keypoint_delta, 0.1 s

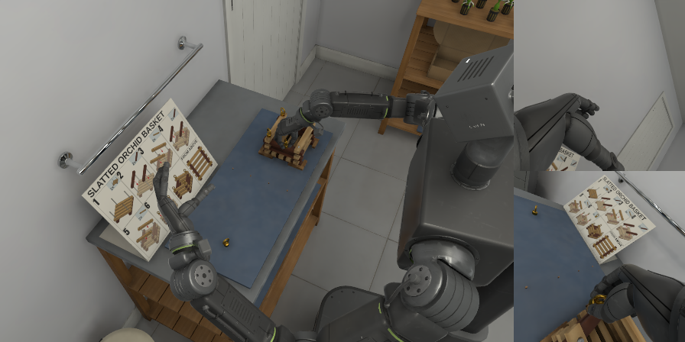R 92 1068 920, -1 100 -1, -100 -1 2, 8, tips 13 28 105, 20 48 106, 6 50 105, -8 33 49, -18 34 44. L -141 684 502, 37 -15 92, 90 30 -31, 81, tips 13 10 103, 18 -89 104, 3 -89 105, -11 -90 102, -24 -88 86. Base. Camera 1195, 0 80 60, 100 0 0

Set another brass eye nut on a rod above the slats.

R551481558492500498510500507t502515496i499493497m500493497r500501499l500500500 L500500500500500500500500500 B500500500
